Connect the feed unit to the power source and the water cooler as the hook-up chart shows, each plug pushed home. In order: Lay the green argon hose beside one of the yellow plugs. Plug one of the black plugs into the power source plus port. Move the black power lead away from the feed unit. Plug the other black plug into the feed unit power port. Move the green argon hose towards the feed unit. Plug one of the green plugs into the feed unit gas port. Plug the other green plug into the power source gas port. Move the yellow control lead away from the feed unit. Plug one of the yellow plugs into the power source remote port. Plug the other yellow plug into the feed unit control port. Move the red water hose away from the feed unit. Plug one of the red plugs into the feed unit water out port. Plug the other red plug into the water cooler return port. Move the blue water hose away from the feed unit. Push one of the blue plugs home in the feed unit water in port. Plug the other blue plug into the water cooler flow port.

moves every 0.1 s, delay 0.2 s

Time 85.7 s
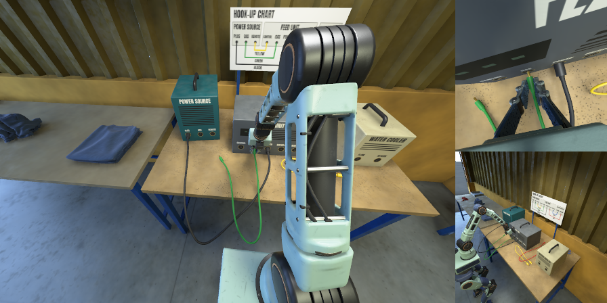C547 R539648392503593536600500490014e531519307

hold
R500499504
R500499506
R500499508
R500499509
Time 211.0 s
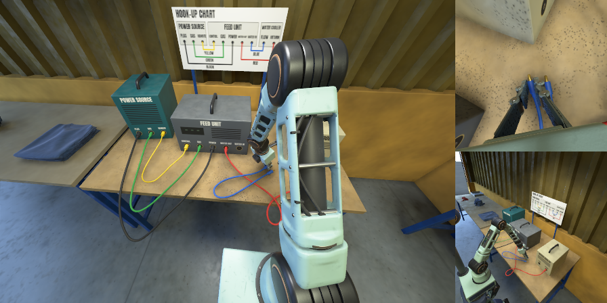C547 R556660376536591523554500416015e529523312

hold
R500488500
R498476500500498500500
R493468500499492500500
R487468500499486501500
R479476500498483501500
R472485501498482502500
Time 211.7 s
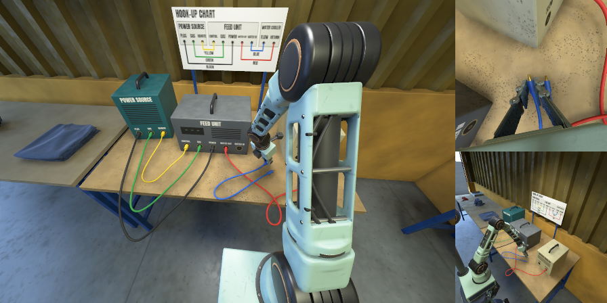C547 R553650376534591526560500420015e532518306

R469492502498481502500
R470495501498481502500
R470496501498481502500
R470498501498482501500
R470499502498482501500
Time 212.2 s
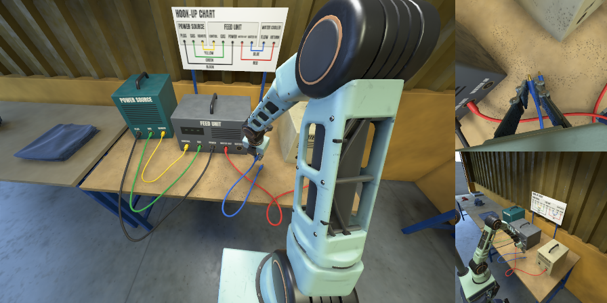C547 R538643377521592532584500446015e535513297

R469500504498481501500
R470502509498482502500e510505510
R472505514499483502500e510509515
R481507518499487501500e509512518
R489509519499491500500
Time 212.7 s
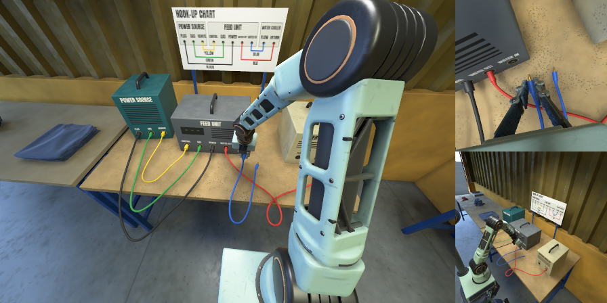C547 R520644381507594534598500481015e538515301

R496508518499495500500
R500507514500498501500
R501503508
hold
R500500500
